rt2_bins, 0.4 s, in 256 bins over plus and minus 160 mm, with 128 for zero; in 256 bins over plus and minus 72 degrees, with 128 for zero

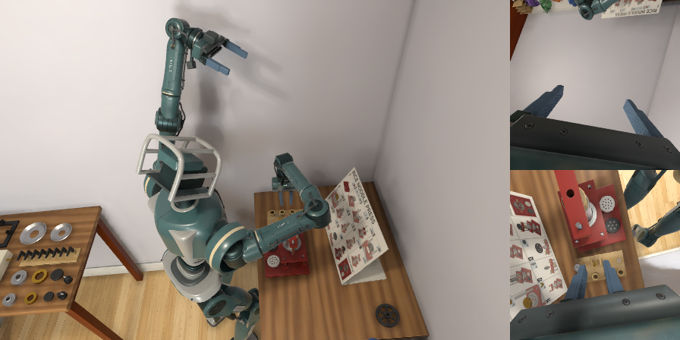R 415 -104 1003, -17 -19 -97, -74 67 0, 30. L 347 19 1669, 33 -86 -39, 91 40 -10, 110. Base. Camera -203 -772 2212, 39 55 -73, 74 -66 -10

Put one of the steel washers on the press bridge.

0 104 162 84 137 120 123 186 128 128 128 128 128 128 0 128 128 128
